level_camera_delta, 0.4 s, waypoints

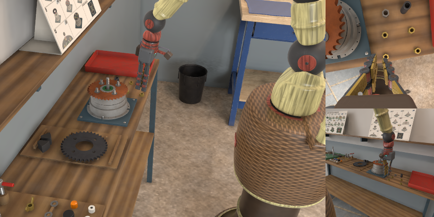R -42 735 1312, -14 99 5, 28 -1 96, 13. Base. Camera 800, 3 54 84, 100 -6 0

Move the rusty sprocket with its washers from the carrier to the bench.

R518487452501536532500 B500500500
